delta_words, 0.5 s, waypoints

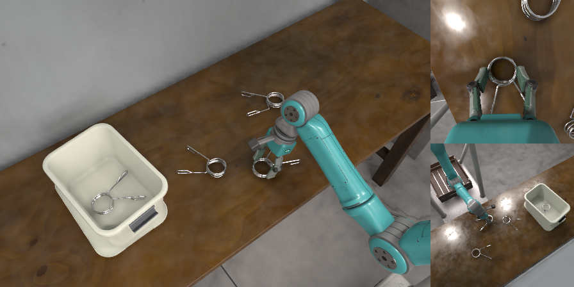R 142 938 600, -28 95 -10, -48 -5 87, 58. Camera 961, 0 81 59, 100 0 0

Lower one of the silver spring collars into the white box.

R left 35 up 63 near 12 tipaway 8 ccw 11 tipleft 8 close 14
